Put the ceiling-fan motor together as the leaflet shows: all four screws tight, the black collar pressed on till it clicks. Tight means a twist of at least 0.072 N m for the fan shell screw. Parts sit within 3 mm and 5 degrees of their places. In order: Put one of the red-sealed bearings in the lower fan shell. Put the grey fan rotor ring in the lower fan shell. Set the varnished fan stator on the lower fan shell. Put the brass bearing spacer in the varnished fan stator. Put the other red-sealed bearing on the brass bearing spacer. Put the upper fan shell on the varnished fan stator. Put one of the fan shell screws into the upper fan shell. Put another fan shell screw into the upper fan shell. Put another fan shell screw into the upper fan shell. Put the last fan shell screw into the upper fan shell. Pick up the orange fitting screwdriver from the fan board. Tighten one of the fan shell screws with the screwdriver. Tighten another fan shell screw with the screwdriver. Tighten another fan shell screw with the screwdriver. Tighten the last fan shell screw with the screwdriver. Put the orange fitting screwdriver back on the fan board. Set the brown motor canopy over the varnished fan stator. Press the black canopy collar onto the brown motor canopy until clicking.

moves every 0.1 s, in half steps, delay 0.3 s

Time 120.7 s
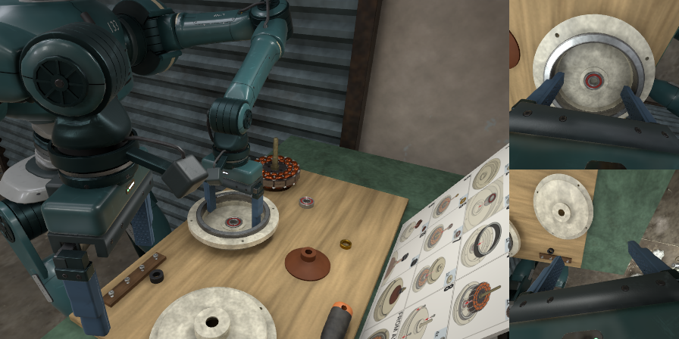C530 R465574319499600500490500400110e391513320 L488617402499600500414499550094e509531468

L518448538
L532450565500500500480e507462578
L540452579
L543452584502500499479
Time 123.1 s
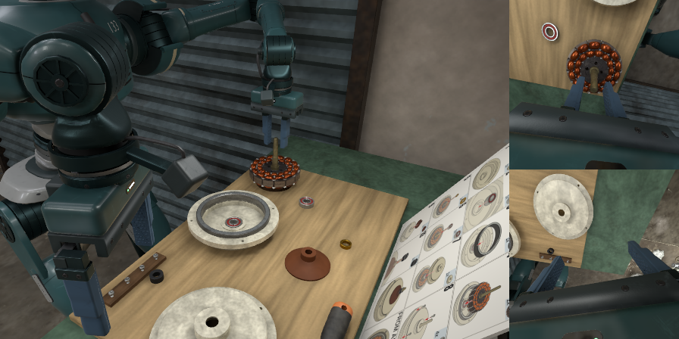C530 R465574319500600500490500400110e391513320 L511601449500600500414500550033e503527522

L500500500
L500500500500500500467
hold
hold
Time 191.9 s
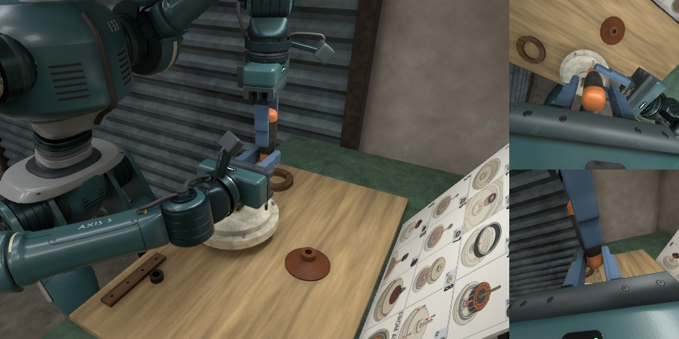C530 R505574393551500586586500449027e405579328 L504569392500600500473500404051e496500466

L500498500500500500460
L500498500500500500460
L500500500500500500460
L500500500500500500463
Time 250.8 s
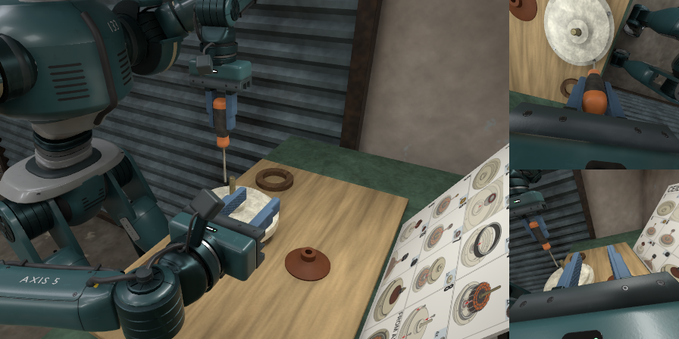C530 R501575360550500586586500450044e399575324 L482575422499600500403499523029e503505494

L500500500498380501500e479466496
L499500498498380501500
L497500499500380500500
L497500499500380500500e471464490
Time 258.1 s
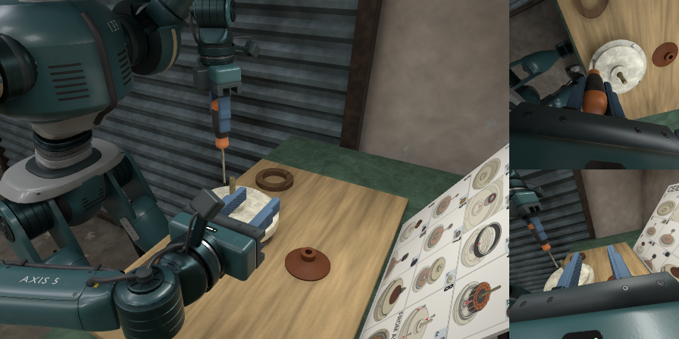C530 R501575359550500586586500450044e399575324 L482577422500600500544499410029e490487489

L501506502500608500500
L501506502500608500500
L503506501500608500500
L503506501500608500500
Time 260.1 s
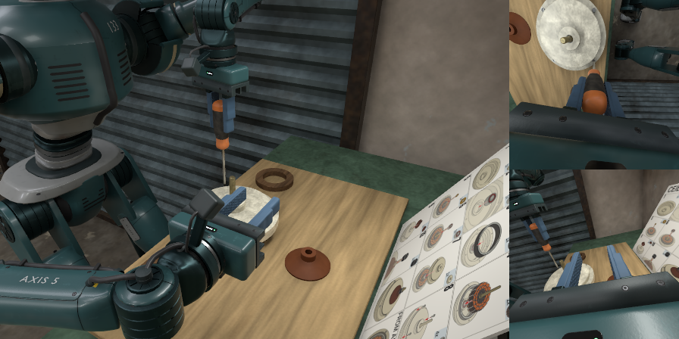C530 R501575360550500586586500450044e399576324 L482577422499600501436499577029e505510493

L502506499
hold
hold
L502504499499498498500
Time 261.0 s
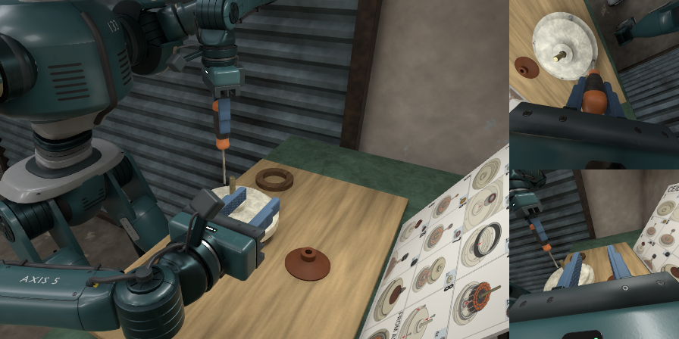C530 R501575359550500586586500450044e399575324 L482577422499600501464499593029e506512493

L492476491498396501500e481460495
L487490482500392500500e482464481
L482500469500392500500e481466465
L476500461498392501500e479464457
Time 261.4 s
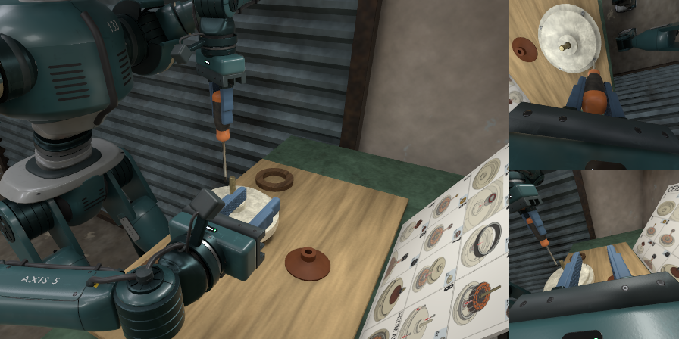C530 R501575360550500586586500450044e399575324 L482570421500600500424500565029e503506493

L472498454498392501500e474462448
L469498448498392501500e469460444
L465500446498390501500e462460441
L466500448498392501500
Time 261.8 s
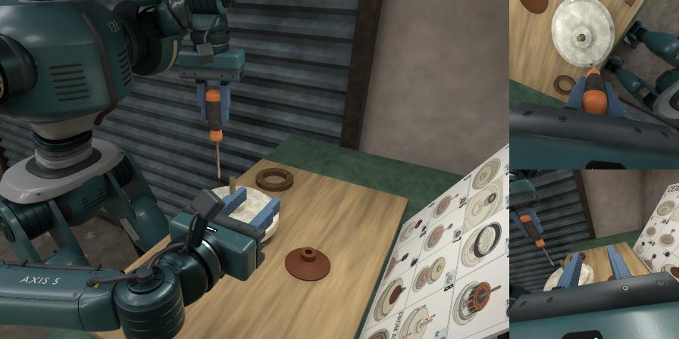C530 R501575359550500586586500450044e399575324 L477570414499600500400499493029e499498485

L470500450500392500500
L472498454500392500500
L476498461500392500500
L482500469497390499500e444464466
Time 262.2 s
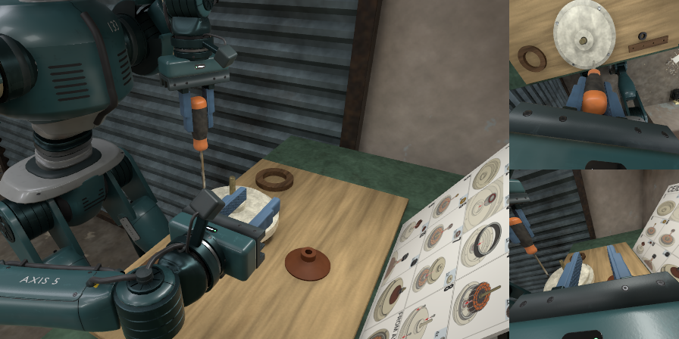C530 R501575359550500586586500450044e399576324 L471570403499600500434499425029e491491472

L489508481497392499500e447466473
L495516491500392500500e450470479
L498522497501392502500
L499520498500400500500
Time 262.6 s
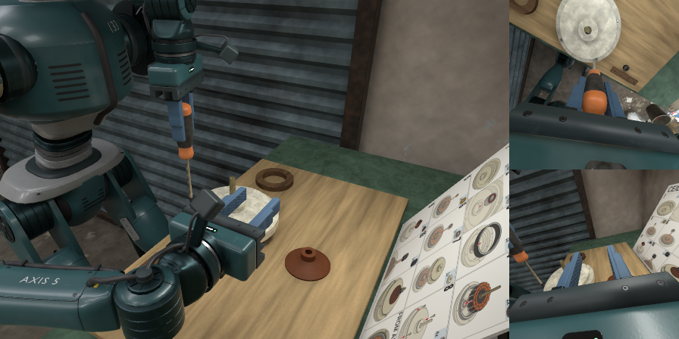C530 R501575359550500586586500450044e399576324 L467570396500600499506499400029e480484464

L500512500500436500500
L501504502500474500500
L501500502
hold
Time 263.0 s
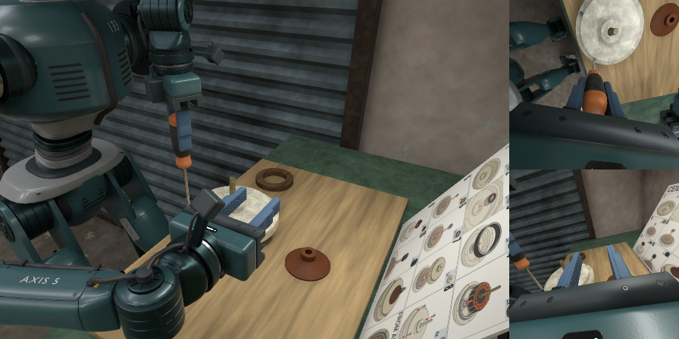C530 R501575359550500586586500450044e399576324 L467574395501600499564499423029e471480460

hold
L502502499
L502504496
L502510496
L502514499500508500500
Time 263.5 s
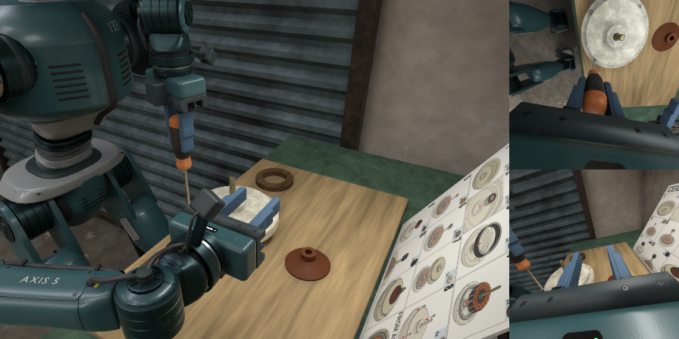C530 R501575359550500586586500450044e399576324 L467574396501600500568499427029e471480460

L501510502500548500500
L500508500500592500500
L501508502500614500500
L501506502500620500500
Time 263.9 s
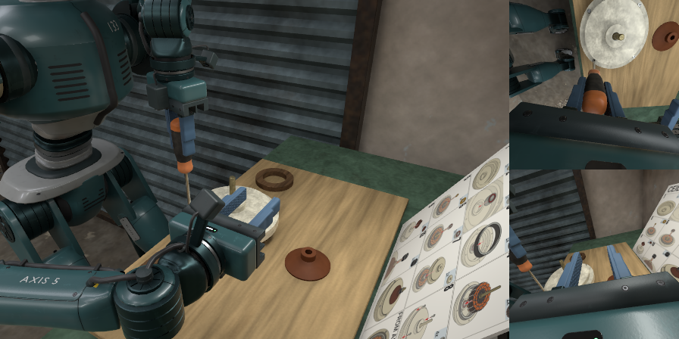C530 R501575360550500586586500450044e399575324 L467576395501600500564499423029e473481460

L501506502500620500500
L503506501500620500500
L504506500500620500500
L504506500500620500500
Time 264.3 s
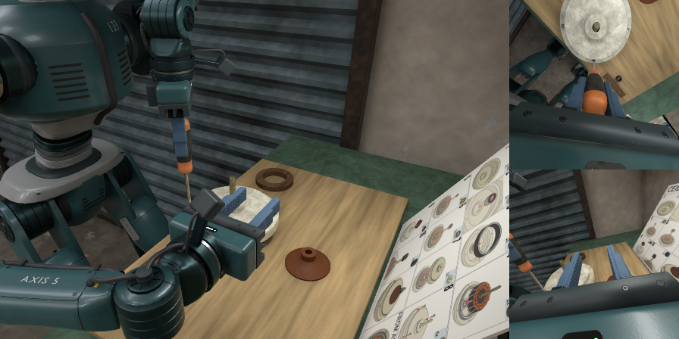C530 R501575360550500586586500450044e399576324 L467576396500600500489500401029e484488462

L504506500500620500500e534538506
L504506500500620500500
L504506500499620498500
L504504500499620498500
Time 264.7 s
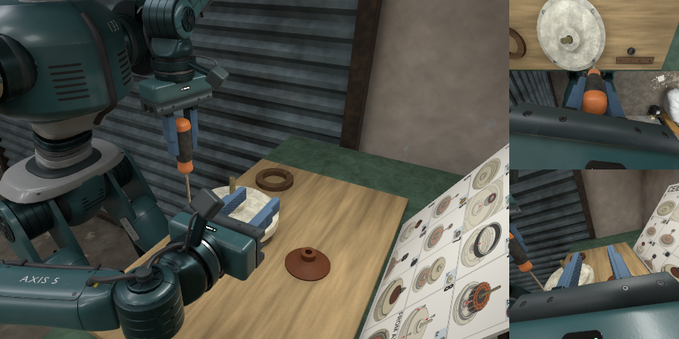C530 R501575360550500586586500450044e399576324 L467576396499600500412500453029e492496463

L506504499499620498500e523532503
L506506499500620500500
L506506499499620498500
L506506499499620498500
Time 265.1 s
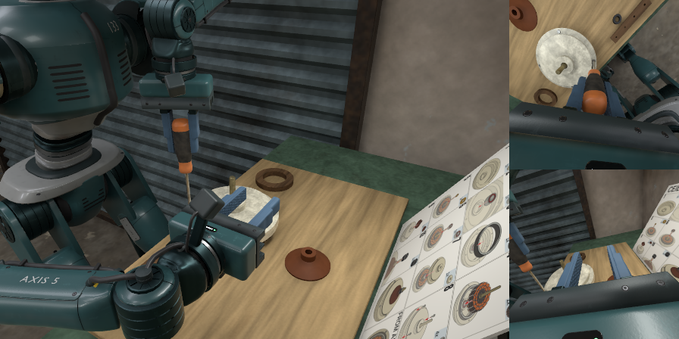C530 R501575360550500586586500450044e399576324 L467576396499600501403499526029e497504463

L505504497499620498500e513526499
L505504497499620498500
L503504498499620498500
L503504498499620498500
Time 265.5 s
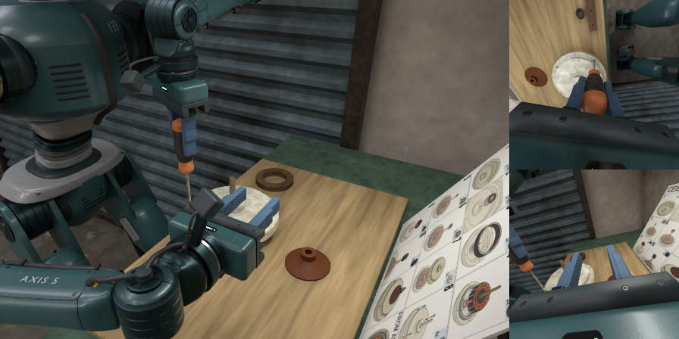C530 R501575360550500586586500450044e399576324 L468576396499600501457499590029e501511463

L503504498499620498500e508522498
L503504498499620498500
L503504498498620497500
L503504498500612496500
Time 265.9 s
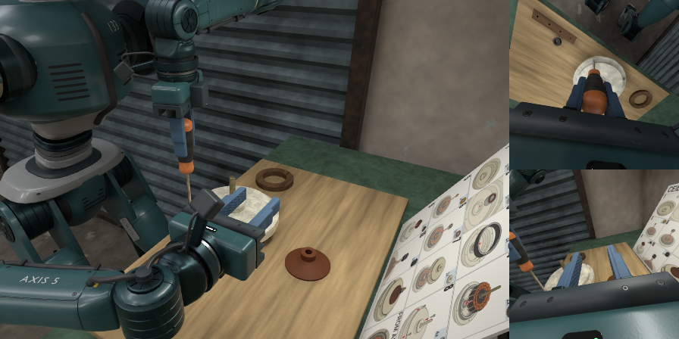C530 R501575360550500586586500450044e399575324 L468576396499600501549500587029e503516462

L503504498500572496500
hold
L503504498498506497500
hold
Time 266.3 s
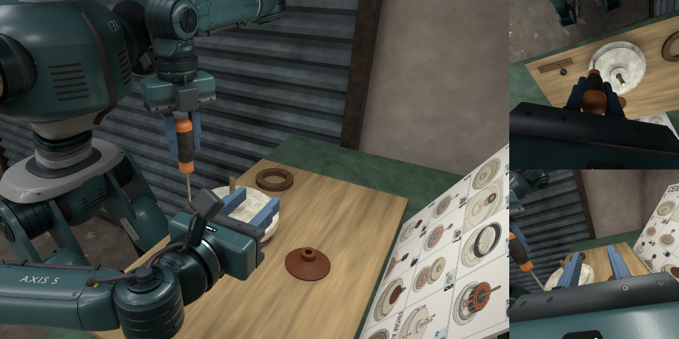C530 R501575360550500586586500450044e399575324 L467576395499600501594501535029e504521461

hold
L503498498
L503492498498490497500
L504492500498450497500e495480503
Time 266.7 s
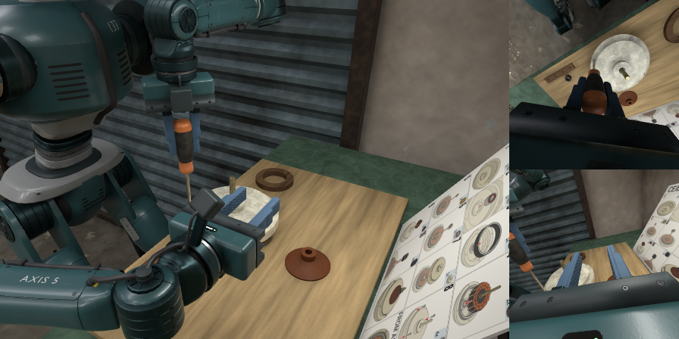C530 R501575360550500586586500450044e399575324 L467576395499600501595501530029e504521461

L504494500498408497500e491470505
L501498502498386501500
L501498502498380501500
L501498502498380501500
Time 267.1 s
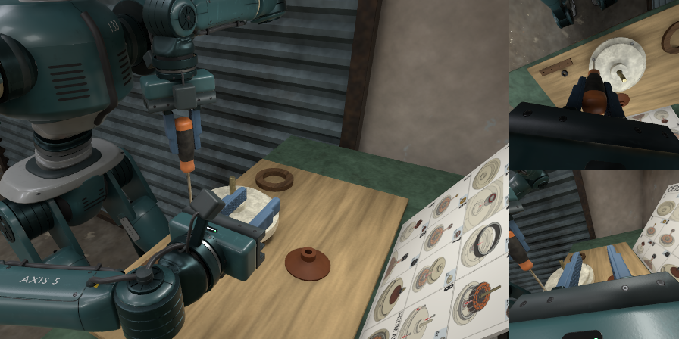C530 R501575360550500586586500450044e399576324 L468575395501600500574499568029e503517462

L500500500500380500500e489472502
L498500501500378500500
L498500501498380501500e486466504
L499500503498380501500
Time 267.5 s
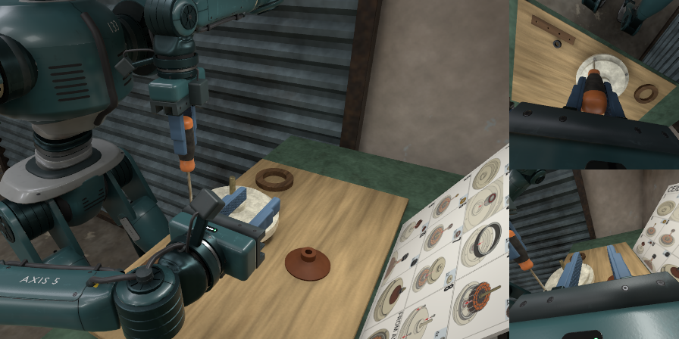C530 R501575359550500586586500450044e399576324 L468575395500600501497499600029e502513463

L498498501498380501500
L498500501500380500500e480466502
L498500501500380500500
L498498501498380501500
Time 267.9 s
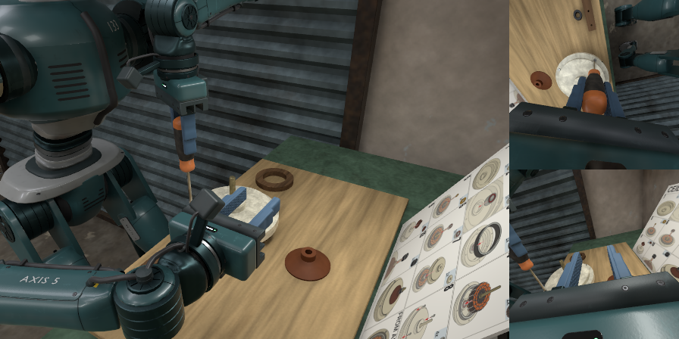C530 R501575359550500586586500450044e399575324 L468575396500600500429500570029e499506464

L497498499498380501500
L497500499500380500500e471460499
L497500499500380500500
L497500499500378500500
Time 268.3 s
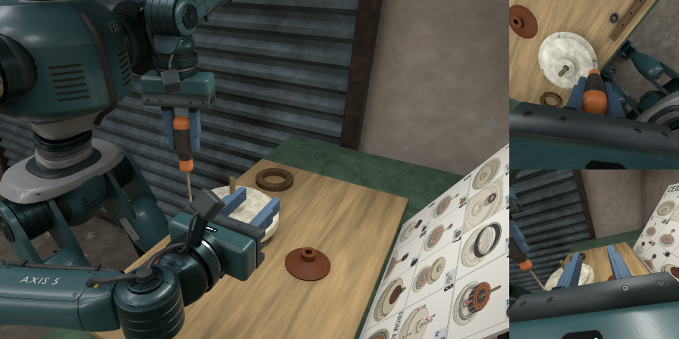C530 R501575360550500586586500450044e399576324 L468575396499600500400499491029e495499464

L497500499500378500500
L499498498500380500500e457460495
L499498498500380500500
L499500498500382500500
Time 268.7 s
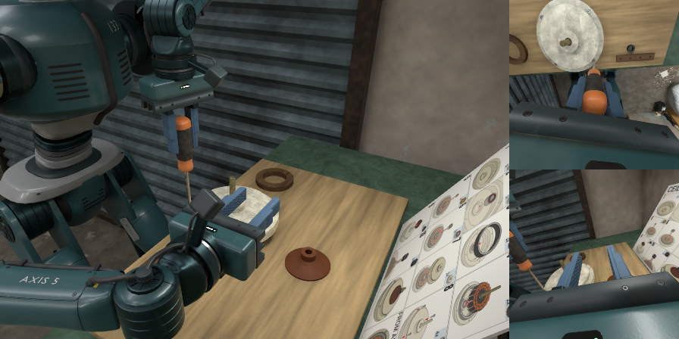C530 R501575359550500586586500450044e399576324 L467575396500600500452500412029e488491463

L500500500500390500500
L500500500500428500500
hold
hold
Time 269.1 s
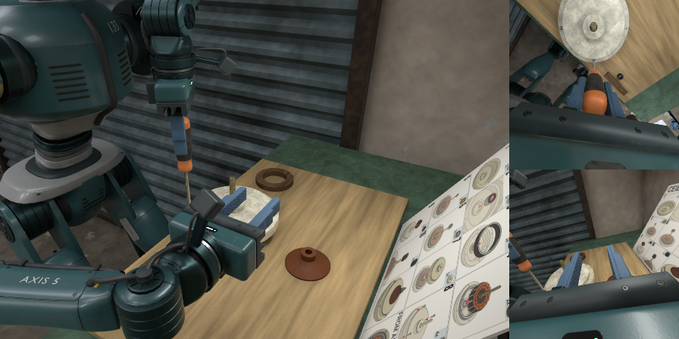C530 R501575359550500586586500450044e399576324 L467575395500600500523500403029e478484461

hold
L500506500
L500512500500508500500
L500512500500548500500
L501506502500592500500
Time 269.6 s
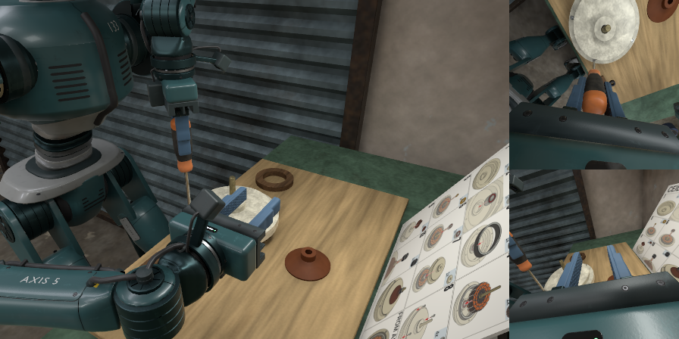C530 R501575359550500586586500450044e399576324 L467575395500600500535500406029e477483461

L503506501500616500500
L503506501500620500500
L503506501500620500500e539536507
L503506501500620500500
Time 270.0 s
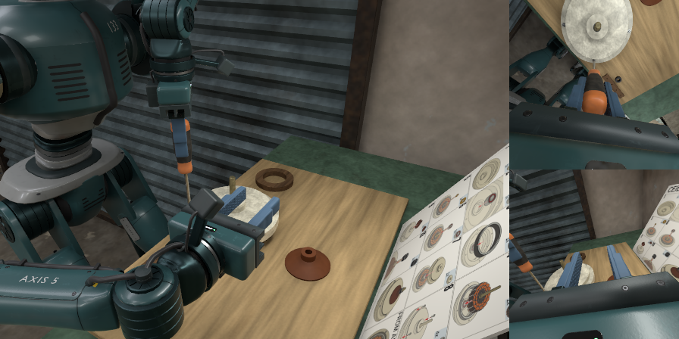C530 R501575359550500586586500450044e399576324 L467576396500600500493500400029e484488462

L505506501500622500500
L505506501500622500500
L504506500499622498500e530536503
L504506500499622498500
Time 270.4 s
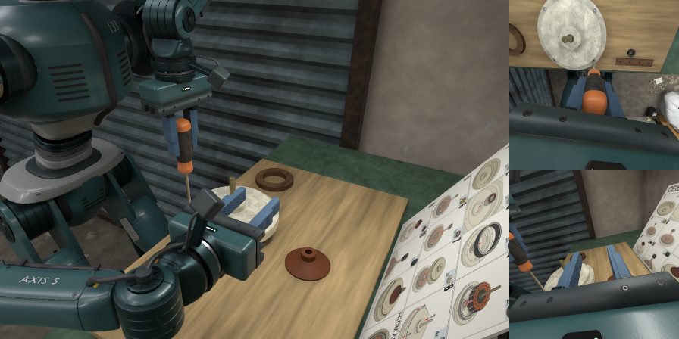C530 R501575360550500586586500450044e399576324 L467576396499600501414500450029e491496463

L506506499499622498500
L506506499499622498500e522534501
L506506499499622498500
L505506497499622498500
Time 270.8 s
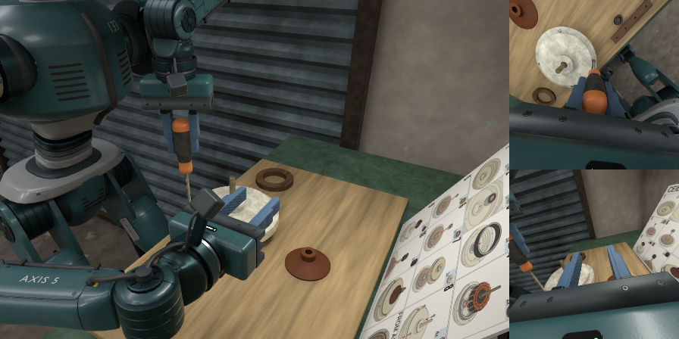C530 R501575359550500586586500450044e399576324 L467576396499600501403499523029e497504463

L505506497499622498500
L505506497499622498500e512528497
L505506497499622498500
L505506497499620498500
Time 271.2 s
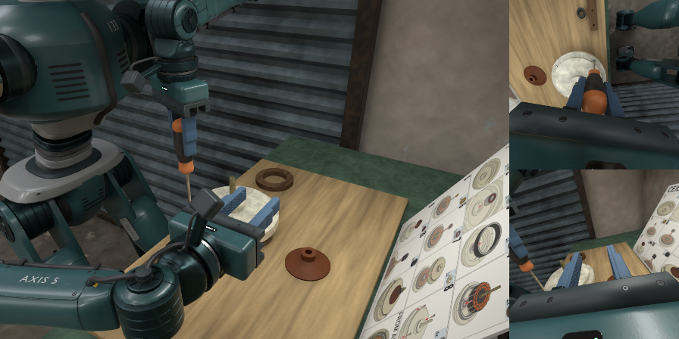C530 R501575360550500586586500450044e399575324 L468576396499600501465499593029e501510463

L503506498498620497500
L503506498498622497500e507522496
L502506496500622496500
L502506496501614497500
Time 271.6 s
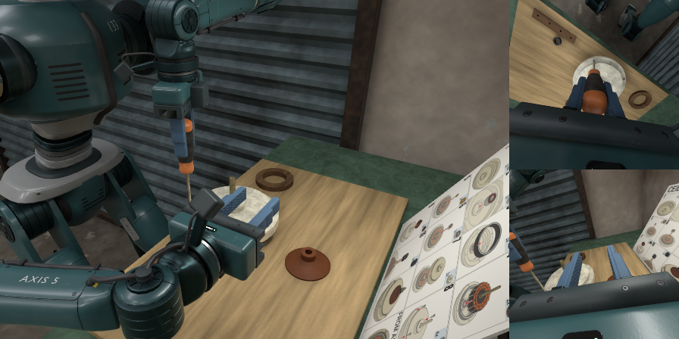C530 R501575360550500586586500450044e399575324 L468576396499600501548500588029e503516462

L503498498501574497500
L504492500498524497500
L504492500498458497500
L504494500498408497500e491472505
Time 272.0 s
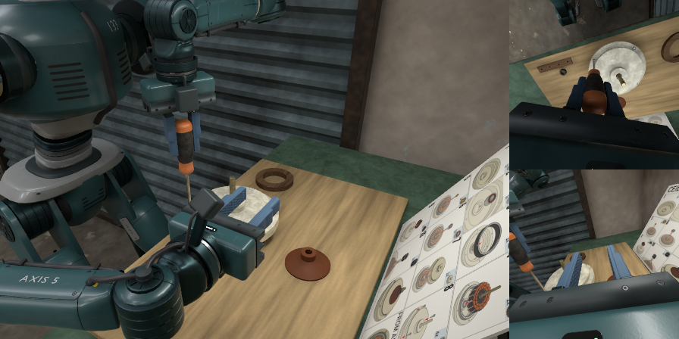C530 R501575359550500586586500450044e399575324 L467576395499600501594501533029e504520461

L500498500500386500500
L501498502500382500500
L501500502500380500500e490472503
L499500503498378501500
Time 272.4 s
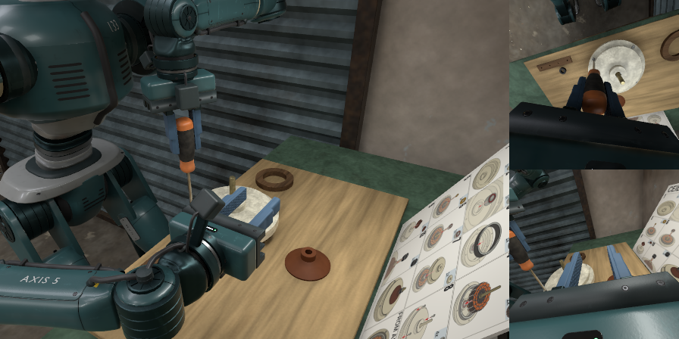C530 R501575359550500586586500450044e399576324 L468575395500600500566500575029e503516462

L498500501498380501500
L498500501498380501500e486468504
L498500501500380500500
L499498503500380500500
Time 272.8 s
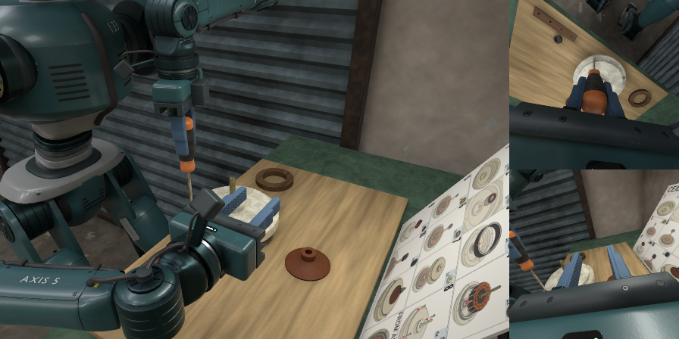C530 R501575359550500586586500450044e399576324 L468575396500600500485500599029e501511463

L498498501498382501500
L498500501497380499500e479464503
L498500501500380500500
L497500499500382500500
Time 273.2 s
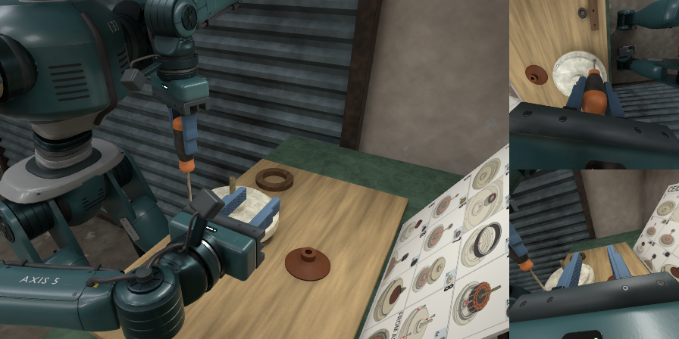C530 R501575359550500586586500450044e399576324 L468575396499600500421499562029e498504464

L497498499498380501500e471462499
L498500501500380500500
L497500499500380500500
L499500498500380500500
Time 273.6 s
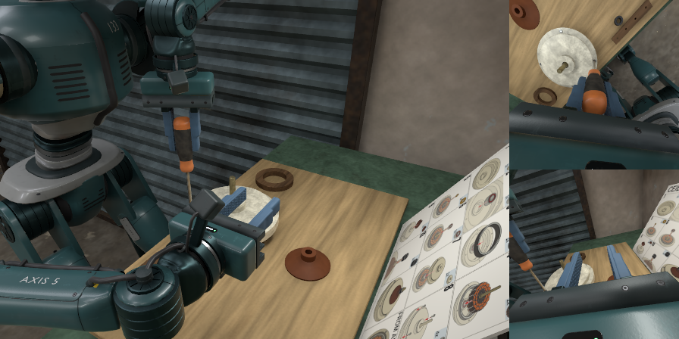C530 R501575359550500586586500450044e399576324 L468575396500600500402500481029e493497464

L499498498500380500500e457460495
L499498498500380500500
L499500498500380500500
L499500498500388500500
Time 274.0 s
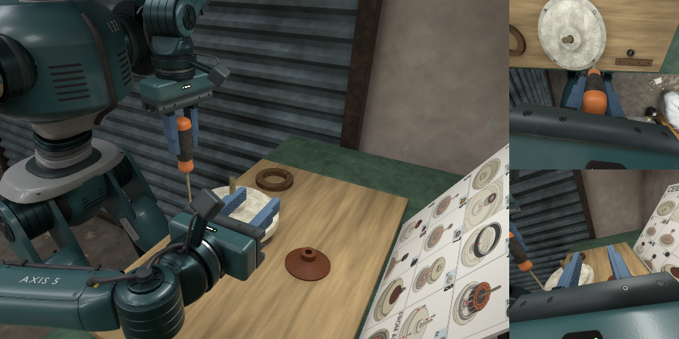C530 R501575359550500586586500450044e399576324 L467575396500600500461500408029e485489463

L500500500500428500500
hold
L500500500500496500500
hold
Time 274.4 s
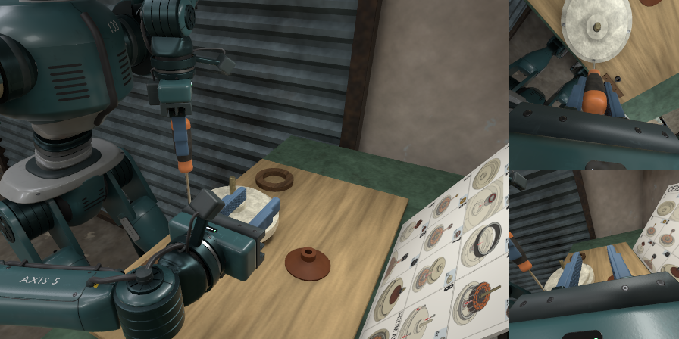C530 R501575359550500586586500450044e399576324 L467575395500600500530500405029e477483461

hold
L498506501
L498512501500508500500
L498510501500548500500
L501508502500592500500
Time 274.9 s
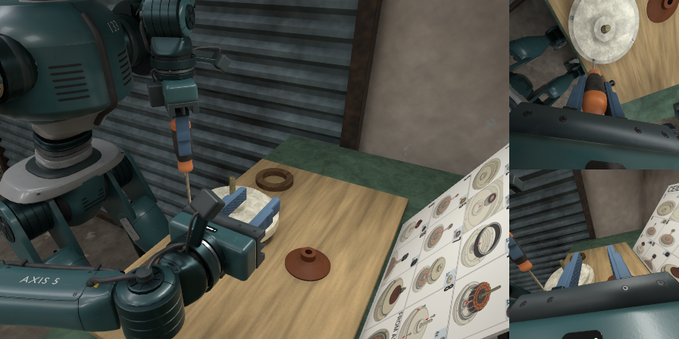C530 R501575359550500586586500450044e399576324 L467576395500600500535500406029e476483460

L503506501500616500500
L504506502500622500500e547536509
L503506501500622500500
L504506500500622500500
